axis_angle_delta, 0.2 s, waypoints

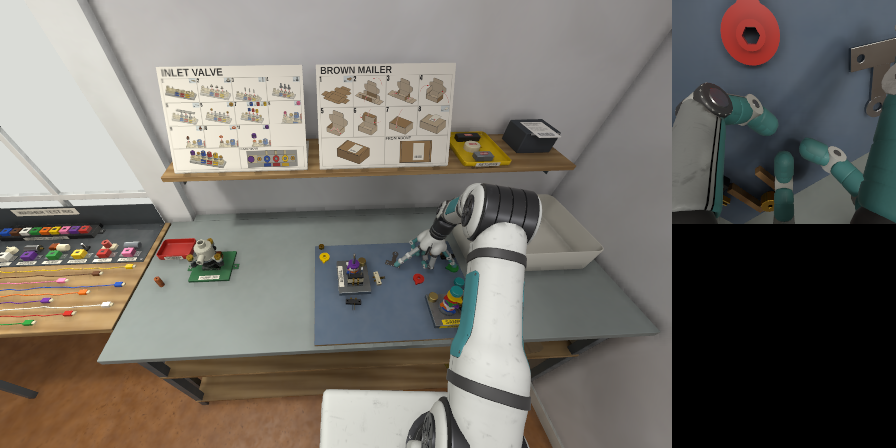R 667 -130 32, 3 14 -99, 99 9 5, 28, tips 0 -22 132, 113 -36 129, 13 18 132, -13 18 132, -115 -37 126. Base. Camera 25 187 857, 71 1 -71, 2 -100 0

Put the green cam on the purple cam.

position: 0.5 1.5 0.0; rotation: 0.98 -0.15 0.10 0.4; thumb: 0.0 0.0 0.0; index: -0.1 0.0 0.1; middle: 0.0 0.0 0.0; ring: 0.0 0.0 0.0; little: 0.4 0.1 0.4
base: 0.0 0.0 0.0
